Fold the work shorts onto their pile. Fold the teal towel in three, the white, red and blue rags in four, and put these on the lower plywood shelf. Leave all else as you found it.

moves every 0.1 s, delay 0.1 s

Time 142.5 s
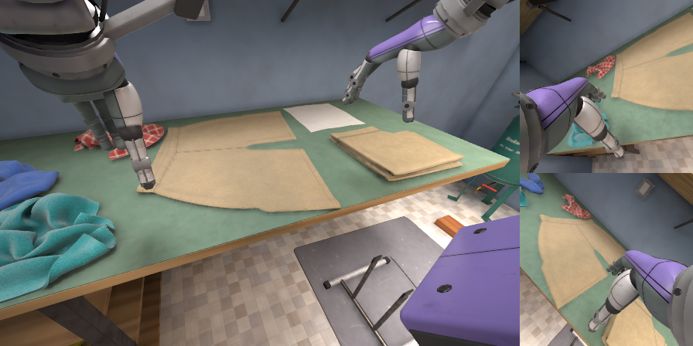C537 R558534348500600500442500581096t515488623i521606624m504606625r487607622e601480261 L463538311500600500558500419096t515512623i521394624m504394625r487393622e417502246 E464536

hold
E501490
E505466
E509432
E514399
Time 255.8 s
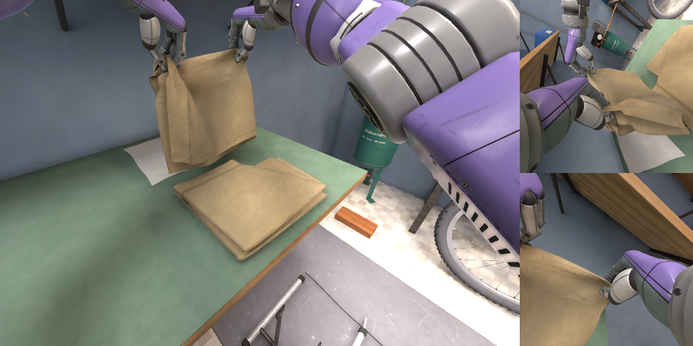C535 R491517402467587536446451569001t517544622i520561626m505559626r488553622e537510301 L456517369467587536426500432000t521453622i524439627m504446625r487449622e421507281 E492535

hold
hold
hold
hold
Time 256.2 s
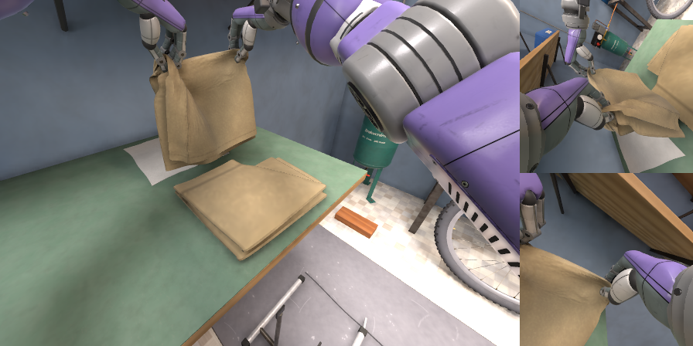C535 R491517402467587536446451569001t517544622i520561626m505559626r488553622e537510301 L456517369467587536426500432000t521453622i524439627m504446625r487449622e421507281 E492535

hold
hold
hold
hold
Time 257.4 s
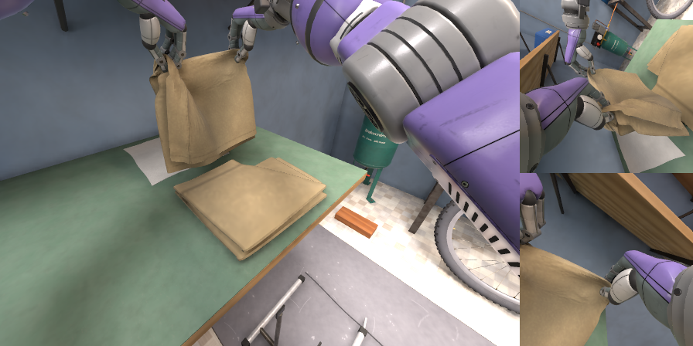C535 R491517402467587536446451569001t517544622i520561626m505559626r488553622e537510301 L456517369467587536426500432000t520453622i524439627m504446625r487449622e421507281 E492535

hold
hold
hold
hold
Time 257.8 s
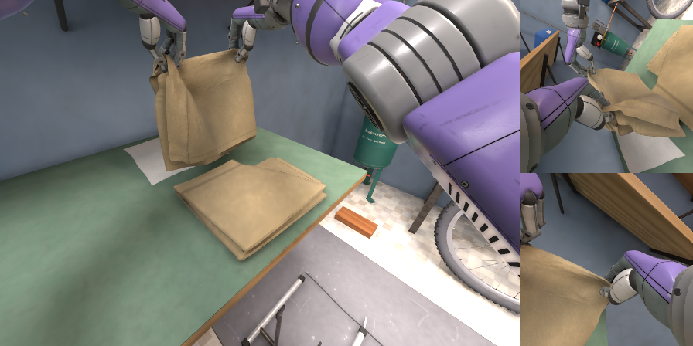C535 R491517402467587536446451569001t517544622i520561626m505559626r488553622e537510301 L456517369467587536426500432000t520453622i524439627m504446625r487449622e421507281 E492535

hold
hold
hold
hold
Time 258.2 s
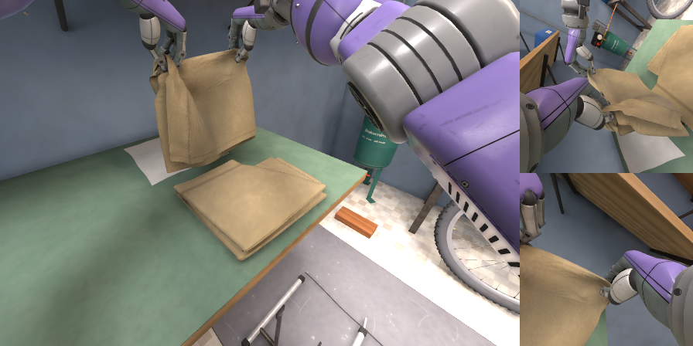C535 R491517402467587536446451569001t517544622i520561626m505559626r488553622e537510301 L456517369467587536426500432000t520453622i524439627m504446625r487449622e421507281 E492535

hold
hold
hold
hold
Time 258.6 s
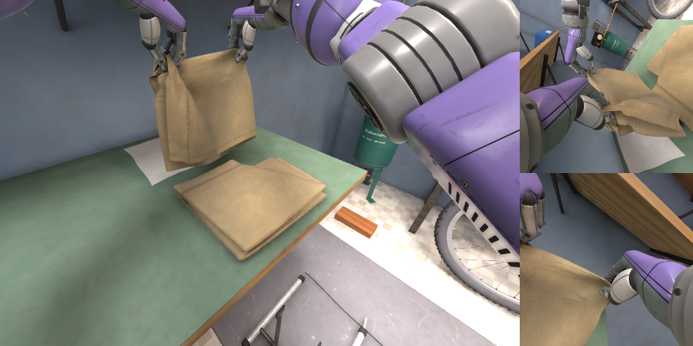C535 R491517402467587536446451569001t517544622i520561626m505559626r488553622e537510301 L456517369467587536426500432000t520453622i524439627m504446625r487449622e421507281 E492535

hold
hold
hold
hold
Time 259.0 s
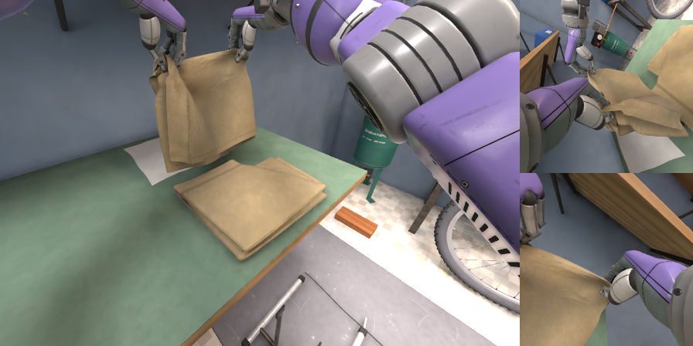C535 R491517402467587536446451569001t517544622i520561626m505559626r488553622e537510301 L456517369467587536426500432000t520453622i524439627m504446625r487449622e421507281 E492535

R501500500 L501500499
R502503500e514515509 L502504498
R502508498500500501500e528529514 L503508497
R504512497 L504511497
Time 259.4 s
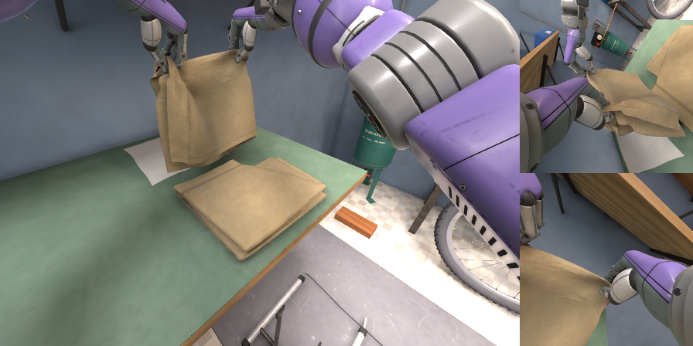C535 R491518402467587536446451569001t517544622i520561626m505559626r488553622e539512302 L457518369467587536426500432000t520453622i524439627m504446625r487449622e420508281 E492535

R503512496 L504510496
R503510495 L503510495501500500500
R504510495501500501500 L504510495
R505511495 L506511495
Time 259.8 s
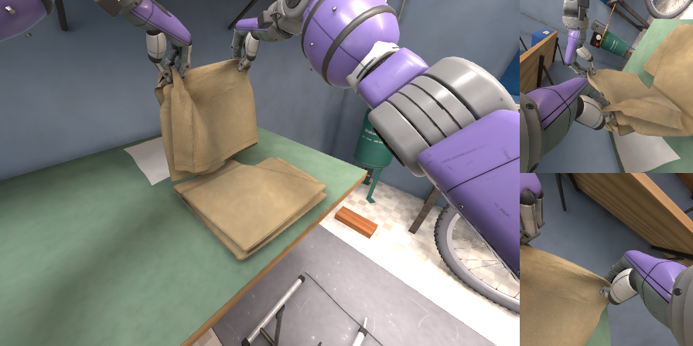C535 R492523400467587536446451569001t517544622i520561626m505559626r488553622e549523306 L458523367467587537426500432000t520454622i524439627m504446625r487449622e418510280 E492535

R506512495 L506511494
R506512493 L506511493
R507511492 L507511493
R508511492 L508512492
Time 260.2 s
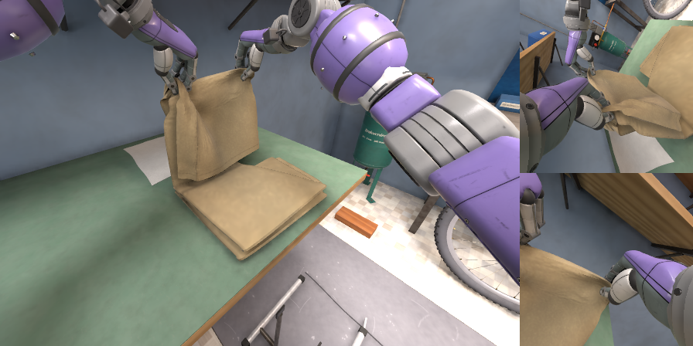C535 R495528397466586537447450568001t517544622i520561626m505559626r488553622e559532306 L461528364467587537426500432000t520454622i524439627m504446625r487449622e415513279 E492535

R508512491 L509512491
R509512490 L509511490
R510512490 L509512490
R511513490t504532481 L510513489e496502498
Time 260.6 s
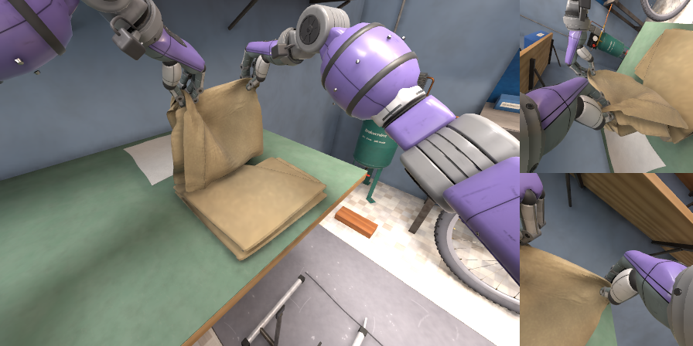C535 R499534393466586537447450568001t517544622i520561626m505559626r488553622e566538305 L465534360467587537426500432000t520454622i524439627m504446625r487449622e413515279 E492535

R510512489 L510512489e497500498
R510512489 L510511489
R510513489 L510512489
R510512490 L510513490
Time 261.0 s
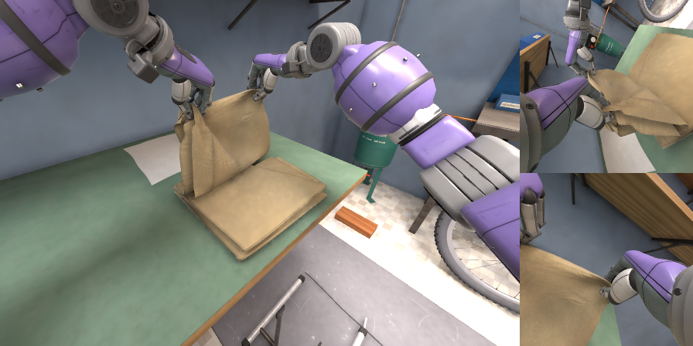C535 R503539388466586537447450568001t517544622i520561626m505559626r488553622e574544303 L469539355467587537426500432000t520454622i524439627m504446625r487449622e411516278 E492535

R509512490 L509512490
R509512490 L509512490
R509511491 L509511490
R509511491 L509511491
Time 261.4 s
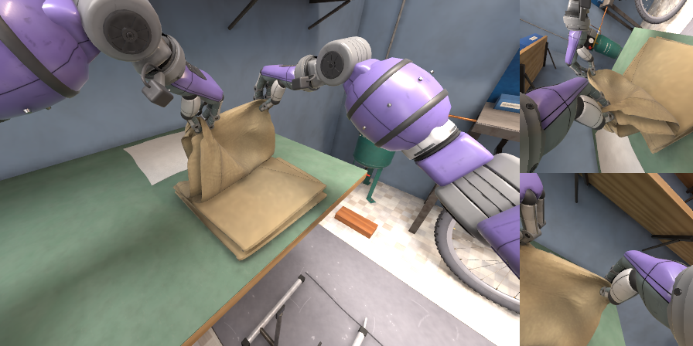C535 R507544384466586537447450568001t517544622i520561626m505559626r488553622e580548300 L473544351467587537426500432000t520454622i524439627m504446625r487449622e411518278 E492535

R508510491 L508510491
R508509492 L508509491
R508509492 L508509491
R508508492 L508509492
